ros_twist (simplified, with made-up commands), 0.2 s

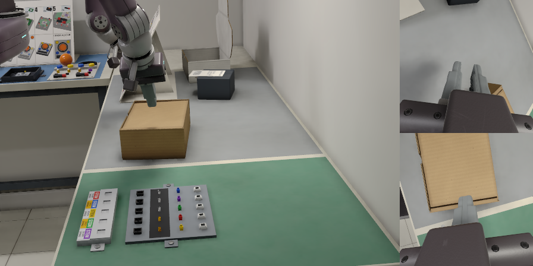R 502 -105 153, 8 47 -88, 100 0 9, 0. L 472 226 140, 63 26 -73, 70 -61 38, 18. Base. Camera 674 -1298 513, -5 93 -35, 100 4 -4

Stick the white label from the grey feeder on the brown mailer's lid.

right_twist: {linear: {x: 0.000, y: 0.000, z: 0.000}, angular: {x: 0.00, y: 0.00, z: 0.00}}
right_gripper: {position: 0.000}
left_twist: {linear: {x: 0.043, y: 0.101, z: -0.035}, angular: {x: 0.03, y: -0.41, z: 0.57}}
left_gripper: {position: 0.018}
cmd_vel: {linear: {x: 0.000, y: 0.000}, angular: {z: 0.00}}
